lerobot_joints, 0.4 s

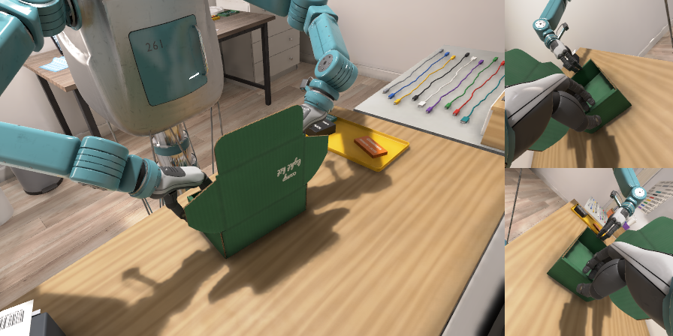R joints 60 57 -71 92 109 -51 -62, 465 -224 86, 4 12 -99, 21 97 12, 23, tips 15 27 124, 21 66 125, 4 64 122. L joints 78 18 -91 63 120 -53 -71, 508 8 88, 0 -13 -99, 14 98 -13, 22, tips 15 -28 124, 21 -66 126, 4 -63 122. Torso joints 351. Base. Camera 901 -465 537, -59 54 -60, 72 69 -8
{"right_j1.pos": 59.8, "right_j2.pos": 57.1, "right_j3.pos": -71.3, "right_j4.pos": 91.8, "right_j5.pos": 109.0, "right_j6.pos": -50.8, "right_j7.pos": -61.8, "right_grip.pos": 23, "right_thumb_x.pos": 14.8, "right_thumb_y.pos": 27.5, "right_thumb_z.pos": 124.5, "right_index_x.pos": 21.4, "right_index_y.pos": 66.3, "right_index_z.pos": 125.4, "right_middle_x.pos": 4.0, "right_middle_y.pos": 63.7, "right_middle_z.pos": 122.0, "left_j1.pos": 77.5, "left_j2.pos": 18.4, "left_j3.pos": -91.3, "left_j4.pos": 63.1, "left_j5.pos": 120.3, "left_j6.pos": -53.3, "left_j7.pos": -71.1, "left_grip.pos": 23, "left_thumb_x.pos": 15.3, "left_thumb_y.pos": -27.5, "left_thumb_z.pos": 124.2, "left_index_x.pos": 21.2, "left_index_y.pos": -66.4, "left_index_z.pos": 125.5, "left_middle_x.pos": 4.4, "left_middle_y.pos": -63.4, "left_middle_z.pos": 122.4, "t1.pos": 350.6, "forward.pos": 0.0, "left.pos": 0.0, "turn_left.pos": 0.0}

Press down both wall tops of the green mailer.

{"right_j1.pos": 61.3, "right_j2.pos": 53.5, "right_j3.pos": -70.8, "right_j4.pos": 85.3, "right_j5.pos": 111.0, "right_j6.pos": -57.3, "right_j7.pos": -67.9, "right_grip.pos": 26, "right_thumb_x.pos": 15.0, "right_thumb_y.pos": 27.3, "right_thumb_z.pos": 124.5, "right_index_x.pos": 20.4, "right_index_y.pos": 66.3, "right_index_z.pos": 125.4, "right_middle_x.pos": 3.5, "right_middle_y.pos": 69.8, "right_middle_z.pos": 127.6, "left_j1.pos": 78.4, "left_j2.pos": 21.7, "left_j3.pos": -94.1, "left_j4.pos": 70.7, "left_j5.pos": 116.6, "left_j6.pos": -47.5, "left_j7.pos": -62.1, "left_grip.pos": 28, "left_thumb_x.pos": 15.3, "left_thumb_y.pos": -27.1, "left_thumb_z.pos": 124.9, "left_index_x.pos": 21.2, "left_index_y.pos": -66.3, "left_index_z.pos": 125.8, "left_middle_x.pos": 4.1, "left_middle_y.pos": -71.7, "left_middle_z.pos": 129.0, "t1.pos": 349.6, "forward.pos": 0.0, "left.pos": 0.0, "turn_left.pos": 0.0}
